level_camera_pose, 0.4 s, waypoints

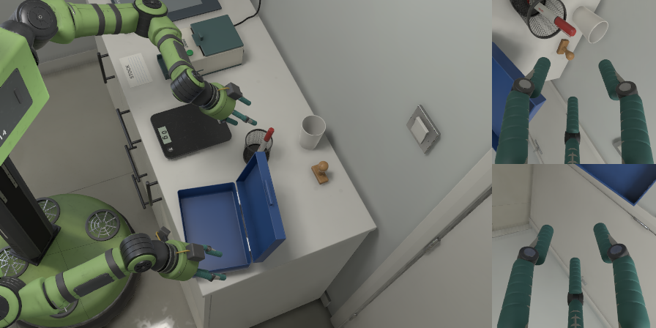R 22 1242 391, 69 72 11, 20 -33 92, 52. L 92 1230 809, 64 75 16, 16 -33 93, 61. Camera 1480, 7 88 47, 100 -8 0
R506811348569572511520467592052 L523808452564575516516467593061

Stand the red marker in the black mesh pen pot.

R506810348 L522806452563576515515468594061
